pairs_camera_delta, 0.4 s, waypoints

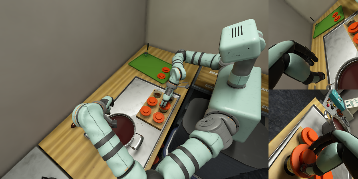R 196 91 802, 2 65 76, -64 59 -49, 34, tips 13 14 105, 18 60 106, 3 61 105. L -112 90 596, 1 51 86, -17 85 -50, 27, tips 12 -19 105, 17 -58 105, 4 -59 105. Base. Camera 772, -2 -65 -76

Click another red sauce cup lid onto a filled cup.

R: position x=+1 y=+13 z=+13 rotation rx=-0.3 ry=+0.6 rz=+0.3 grip=-15 thumb thumb_x=+1 thumb_y=+7 thumb_z=-1 index index_x=-1 index_y=-4 index_z=-1 middle middle_x=+0 middle_y=-2 middle_z=-1 | L: position x=+0 y=+0 z=+0 rotation rx=+0.2 ry=-0.1 rz=+0.0 grip=-1 thumb thumb_x=+0 thumb_y=+0 thumb_z=+0 index index_x=-1 index_y=+0 index_z=+0 middle middle_x=+0 middle_y=+0 middle_z=+0 | base forward=+0 left=+0 turn_left=+0.0
